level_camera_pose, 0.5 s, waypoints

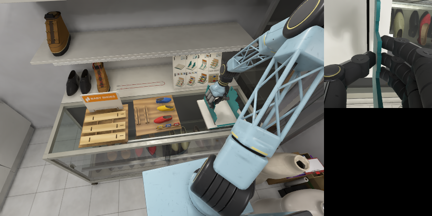R 354 817 653, -8 99 -6, -98 -9 -16, 0, tips 0 -13 175, 30 10 178, 0 10 178, -30 10 178. Base. Head -12 53. Camera 1870, 0 80 60, 100 0 0
R588704413492599494402491484000t500500500i500500500m500500500r500500500 B500500500 E500500

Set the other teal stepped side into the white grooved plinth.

R593710413t500522489i500488494m500487494r500487494
